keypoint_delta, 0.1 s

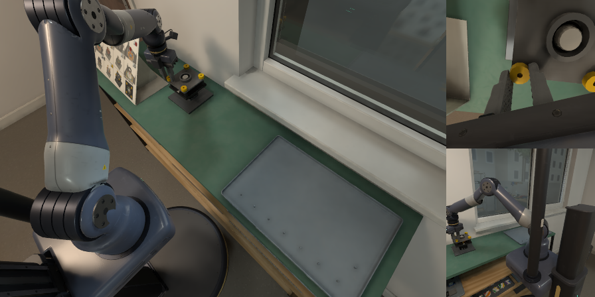R -266 570 694, 0 100 0, 94 0 -34, 24. Base. Camera 691, -6 86 51, 100 7 0

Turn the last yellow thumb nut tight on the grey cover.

R499500499491500515511500486 B500500500
